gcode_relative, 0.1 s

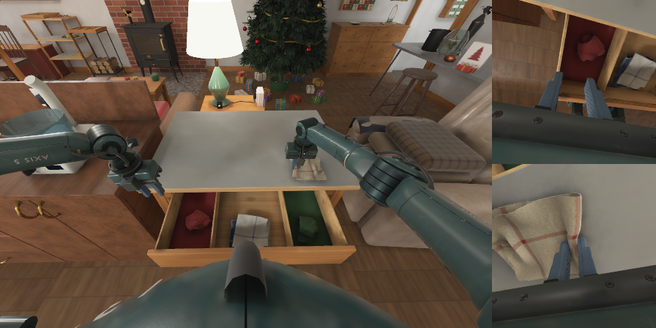R 645 -212 775, 14 -3 -99, 4 100 -3, 12. L 439 280 871, 9 -10 -99, 1 -100 10, 34. Base. Head 0 45. Camera 110 0 1320, 71 0 -71, 0 -100 0

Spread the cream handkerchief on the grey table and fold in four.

T1 G91 G1 X0.0 Y0.0 Z0.0 A0.0 B0.0 C0.0 S9.4
